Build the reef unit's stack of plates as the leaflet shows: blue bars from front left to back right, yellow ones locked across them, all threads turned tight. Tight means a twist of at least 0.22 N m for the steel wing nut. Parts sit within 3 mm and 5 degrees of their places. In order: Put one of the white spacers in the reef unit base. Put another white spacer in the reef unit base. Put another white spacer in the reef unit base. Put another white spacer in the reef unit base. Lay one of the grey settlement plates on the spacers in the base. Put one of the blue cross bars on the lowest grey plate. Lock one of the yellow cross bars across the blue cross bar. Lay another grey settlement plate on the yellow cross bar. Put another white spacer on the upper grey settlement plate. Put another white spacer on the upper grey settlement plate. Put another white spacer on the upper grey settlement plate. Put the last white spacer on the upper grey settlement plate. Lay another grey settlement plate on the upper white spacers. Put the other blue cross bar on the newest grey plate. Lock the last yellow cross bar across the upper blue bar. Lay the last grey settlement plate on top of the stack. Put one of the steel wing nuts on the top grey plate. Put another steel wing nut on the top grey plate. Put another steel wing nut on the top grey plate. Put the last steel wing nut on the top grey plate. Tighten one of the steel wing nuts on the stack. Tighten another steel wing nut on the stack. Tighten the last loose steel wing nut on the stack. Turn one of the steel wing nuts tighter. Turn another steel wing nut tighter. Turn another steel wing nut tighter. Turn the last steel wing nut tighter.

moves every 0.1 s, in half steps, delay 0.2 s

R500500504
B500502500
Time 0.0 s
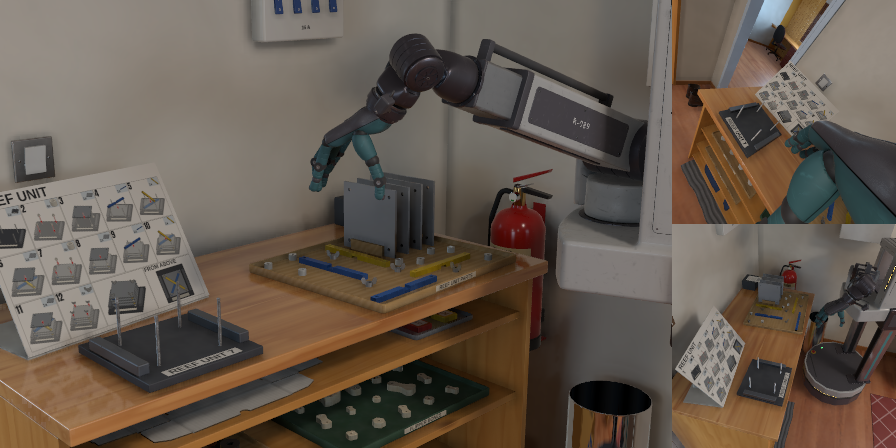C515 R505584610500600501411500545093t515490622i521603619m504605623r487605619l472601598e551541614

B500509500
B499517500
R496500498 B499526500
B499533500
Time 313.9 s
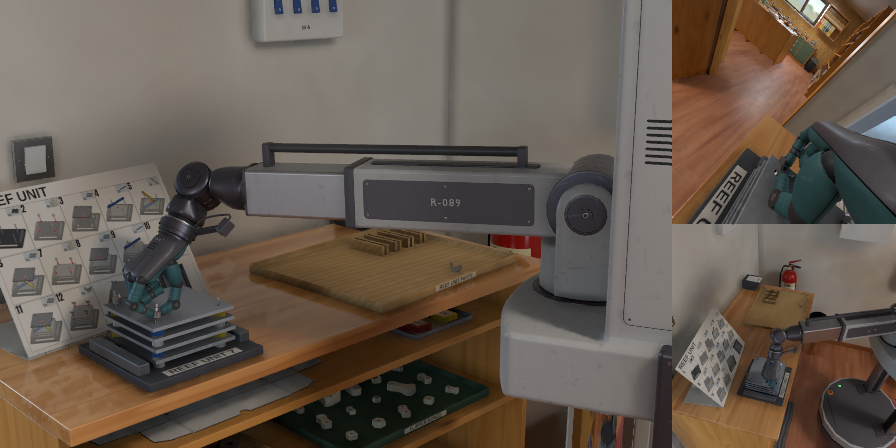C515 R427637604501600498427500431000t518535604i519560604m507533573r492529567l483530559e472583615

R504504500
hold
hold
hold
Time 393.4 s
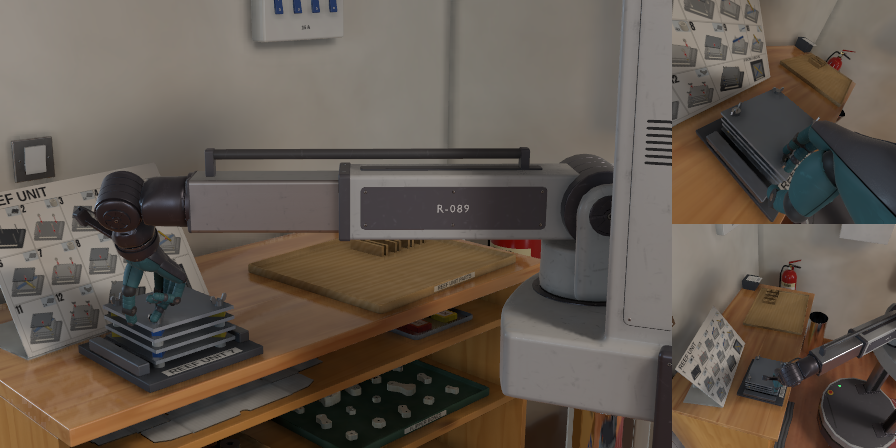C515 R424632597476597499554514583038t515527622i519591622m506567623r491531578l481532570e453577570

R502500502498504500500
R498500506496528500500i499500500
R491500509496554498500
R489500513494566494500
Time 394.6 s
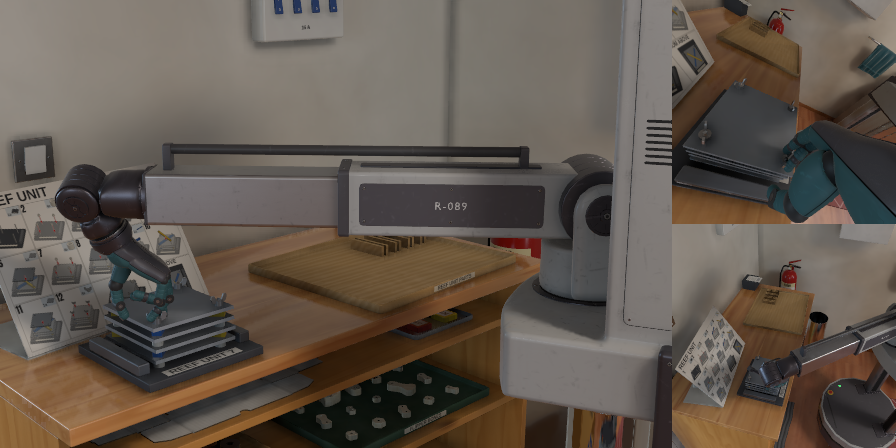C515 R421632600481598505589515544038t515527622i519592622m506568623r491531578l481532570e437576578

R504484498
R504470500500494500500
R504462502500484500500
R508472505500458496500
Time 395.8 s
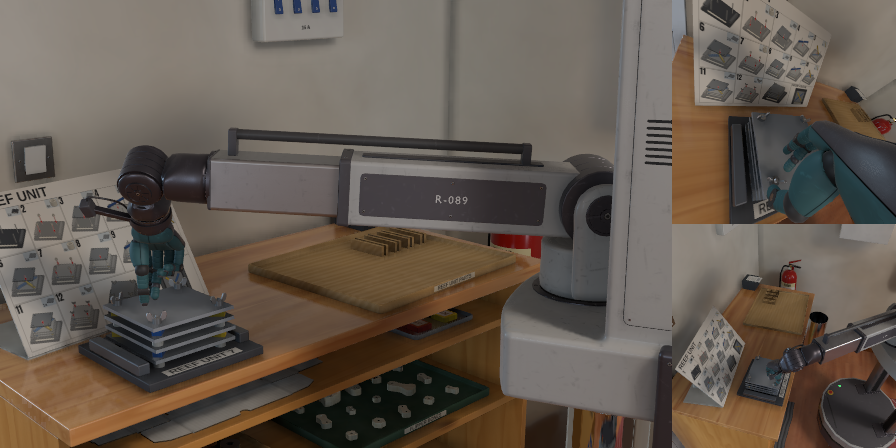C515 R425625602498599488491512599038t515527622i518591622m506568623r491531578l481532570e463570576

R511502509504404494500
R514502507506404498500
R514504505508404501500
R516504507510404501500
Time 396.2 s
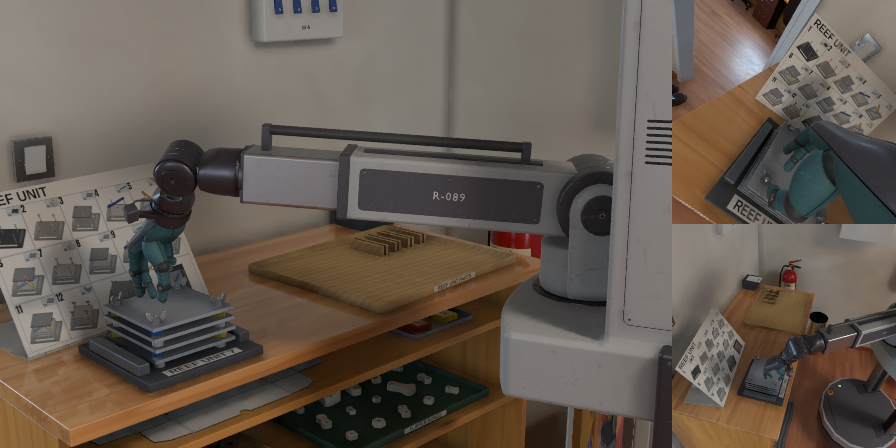C515 R428625604513599493428514568038t515527622i518591622m506568623r491531578l481532570e473570585

R516504507510404501500
R516504507508404501500
R516504507508406501500
R516504507508410501500
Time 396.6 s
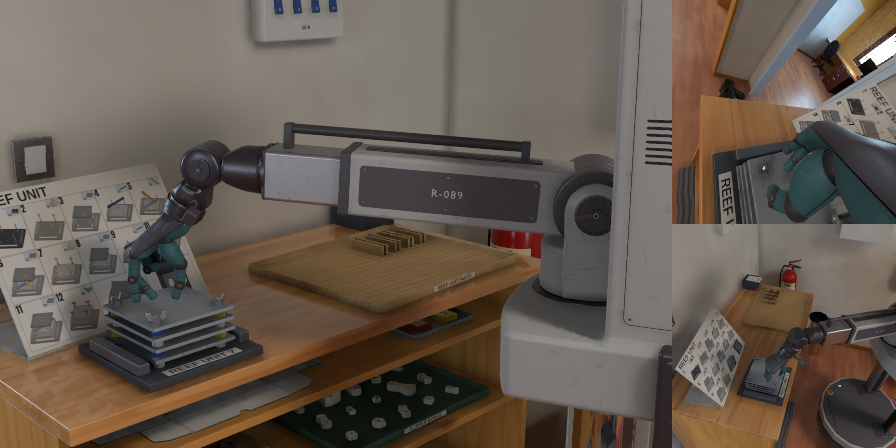C515 R431626605513599511401513503038t515527622i518591622m506568623r491531578l481532570e481571595

R516504505508422499500
R512506505504442498500
R508508503502462500500
R504508502500480500500
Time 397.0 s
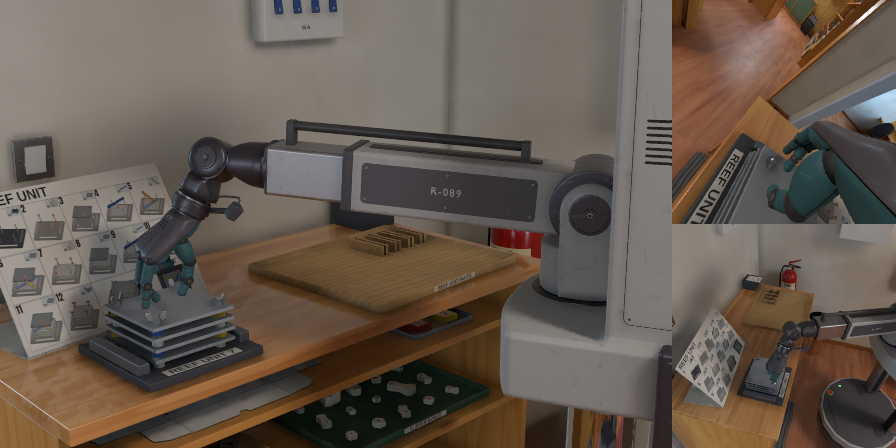C515 R433627607503597522416515447038t515527622i518591622m506568623r491531578l481532570e481571604

R502504500500494500500
R502500500
hold
Ri501494501
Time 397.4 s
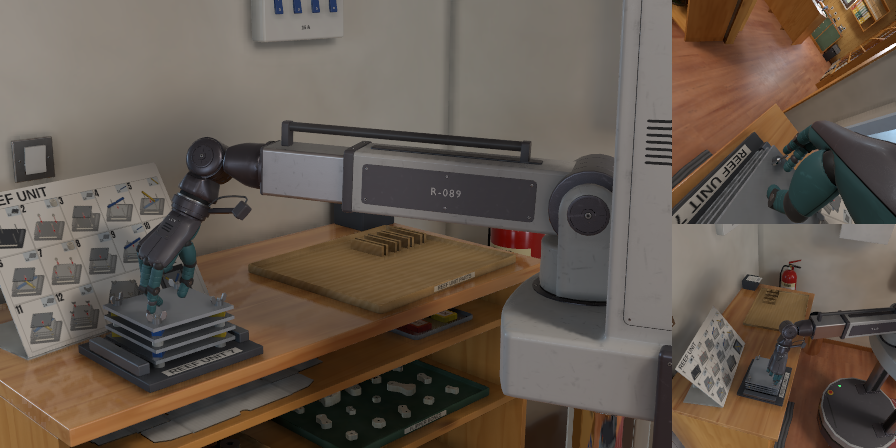C515 R434628608497597524432516428038t515527622i518591622m506568623r491531578l481532570e479572607

Ri502499501
Ri502502500
Ri501505499
hold
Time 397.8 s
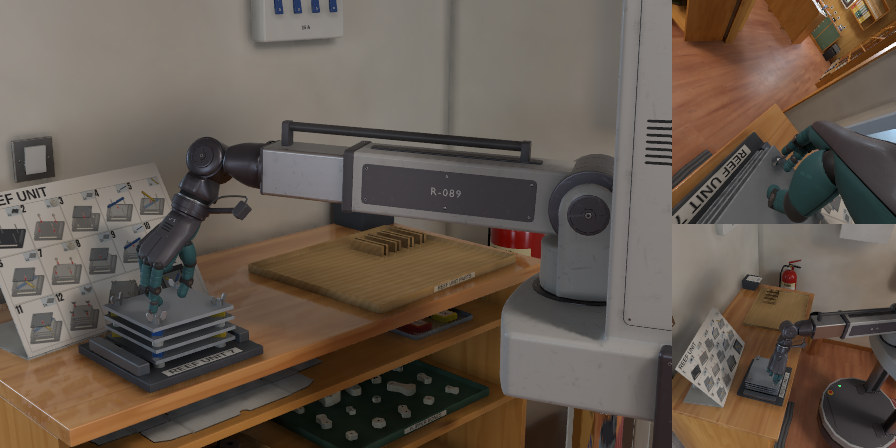C515 R434628608498597524432516429037t515527622i520589623m507568623r491531578l481532570e479572607

hold
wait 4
R504508500498518498500
R506516500496532498500
R504518500498524498500
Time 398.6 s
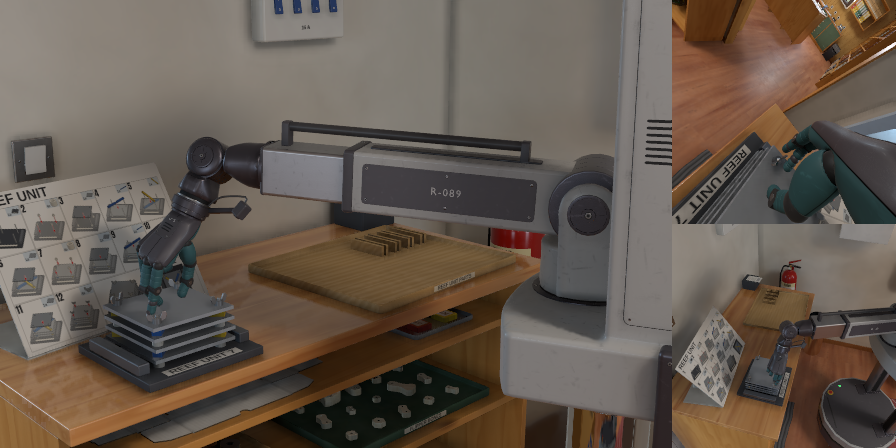C515 R434628608498597524432516429039t515527622i521593622m507568623r491531578l481532570e479572607

R504516500498512500500
R506512494496530498500
R507504490494554496500
R507500486490566495500
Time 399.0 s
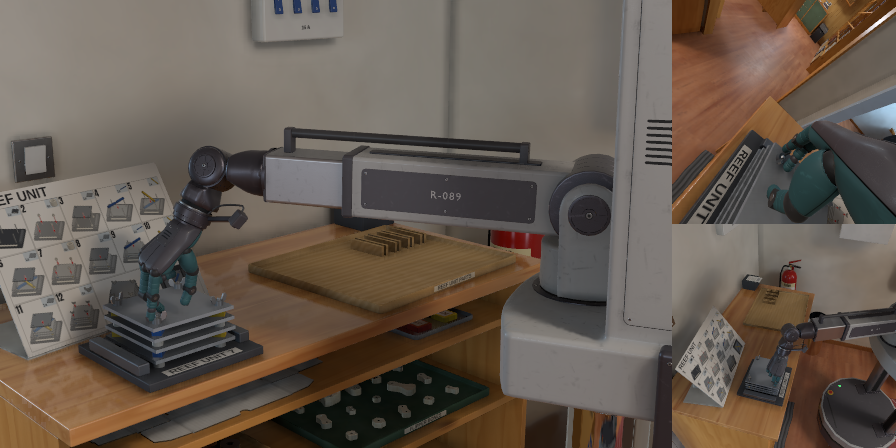C515 R434632607503597522421516441039t515527622i521593622m507568623r491531578l481532570e480575605

R505500486488568497500
R503500488488568499500i499501500
R503500488488568499500
R501500488486568501500i498501499
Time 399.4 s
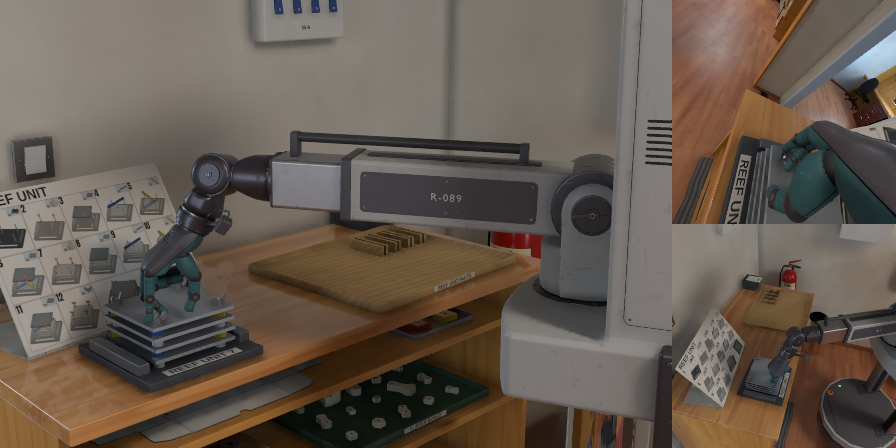C515 R436632604515598511403517481039t515527622i522593622m507568623r491531578l481532570e483576598

R499500488488568503500
R499500488488568505500i497501499
R499500490487568507500i497502499
R497500490489570507500i497502499
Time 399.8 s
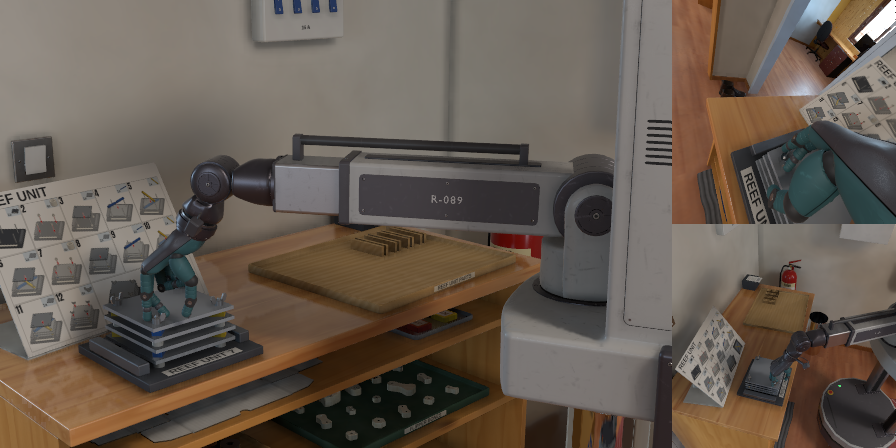C515 R435632601515599494406517529039t515527622i521593622m507568623r491531578l481532570e484576591

R495500492491564507500
R498500494496540506500i498501500
Ri499498501
Ri500493501
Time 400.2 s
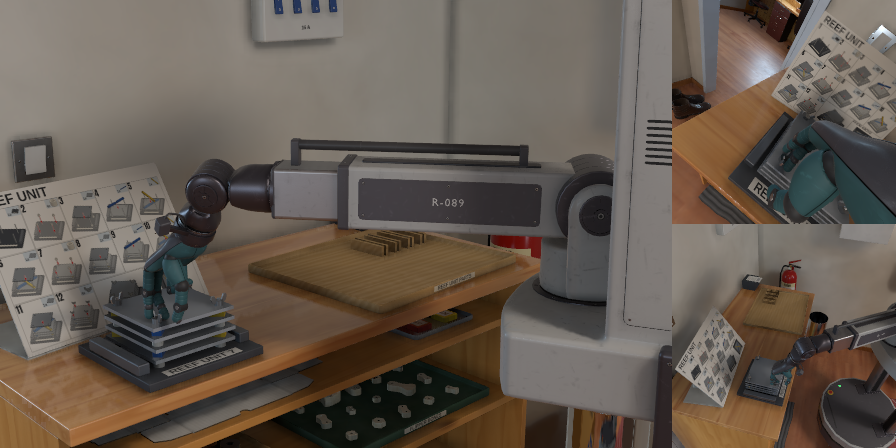C515 R433632598503598481430516570039t515527622i520593622m507568623r491531578l481532570e483577584

Ri501490502
R502500500500504500500i501490501
R498500496498530504500i501491501
R495500492495556508500i500494501
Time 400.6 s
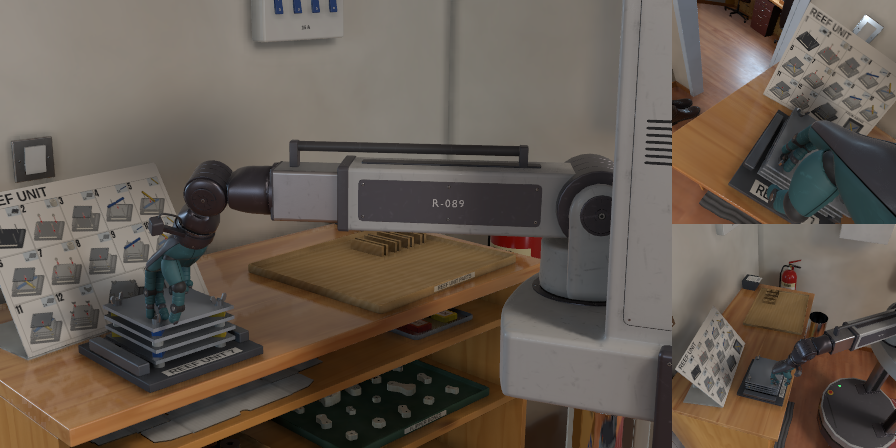C515 R433632598501598481435515574038t515527622i521591622m507568623r491531578l481532570e483577583

R493500489495566508500i498497500
R491502489496568506500i496499500
R490502493498570506500i493503499
R488500495500570504500i492508498
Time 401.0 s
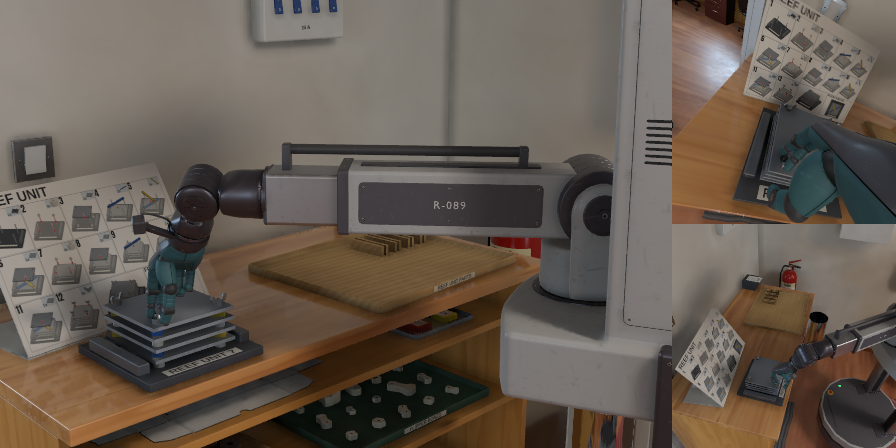C515 R431632596490597480463515592036t515527622i523587623m507568623r491531578l481532570e479577577

R488500497500570502500i492512496
R488500499500570500500i495514496
R488500503498568498500i499513496
R488500503498564496500i504507498
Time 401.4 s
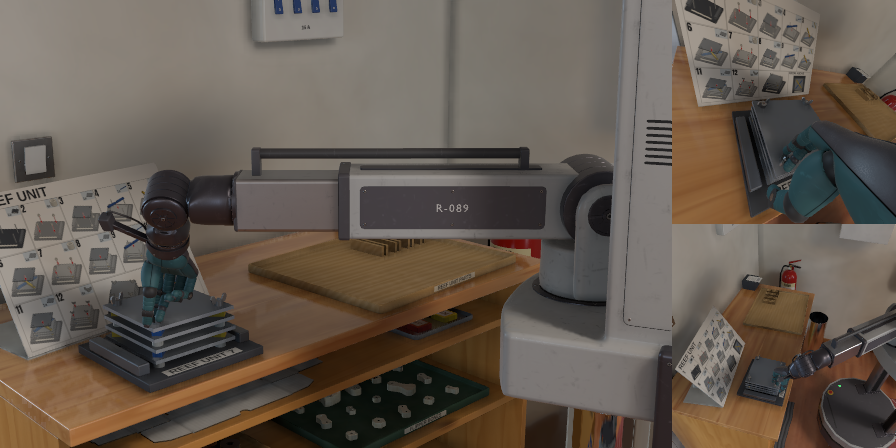C515 R427632595477597488513515598039t515527622i518593622m507568623r491531578l481532570e468577570

R492500501498540496500i506496502
Ri503491503
R502500502500502500500i500491503
Ri499488503
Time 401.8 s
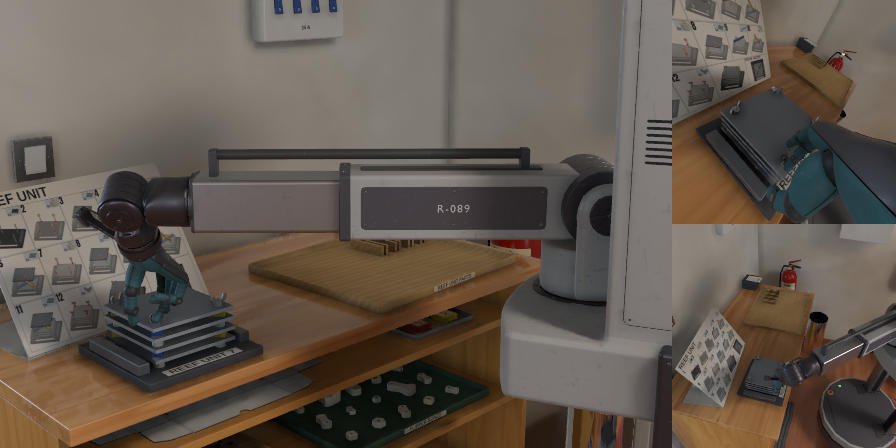C515 R424632596476597498553515583044t515527622i521603619m507568623r491531578l481532570e454577569

Ri498486503
R502500498498504500500i498486502
R496500502496528498500i497486502m500501500
R490500505494554496500i496487501
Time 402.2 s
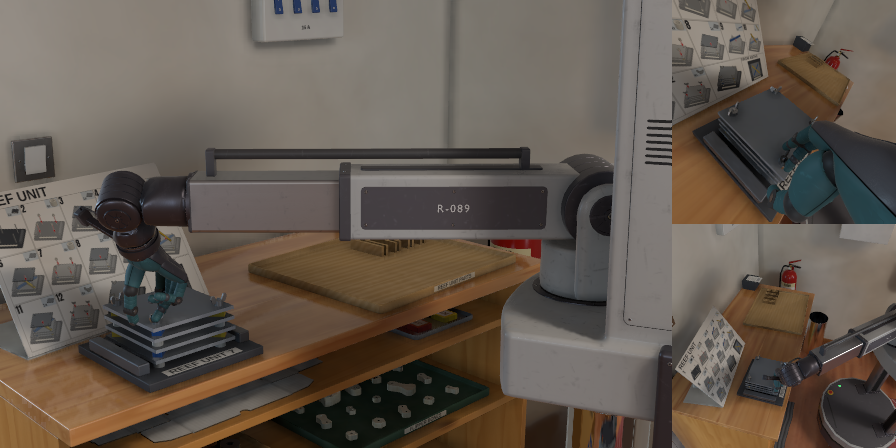C515 R424632597476597499554514583040t515527622i522596621m507567623r491531578l481532570e454577569

R487502507494568496500i495488501
R489502509492564495500i494494500
R494500506494540498500i494498500
R498500500496516500500i494500499
